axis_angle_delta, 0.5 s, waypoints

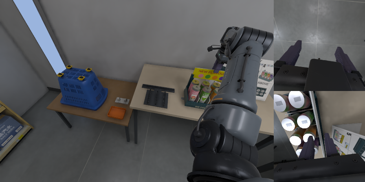R -87 -898 1051, 0 0 -100, 12 -99 0, 30. L 584 153 746, 0 0 -100, 0 -100 0, 94. Base. Head -70 45. Camera 187 -77 1523, 24 -67 -71, -94 -34 0

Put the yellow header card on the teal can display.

right position: -1.0 8.5 3.4; rotation: 0.81 -0.55 -0.21 0.1; gripper: 6.0
left position: 0.0 0.0 0.0
base: 0.0 0.0 0.0
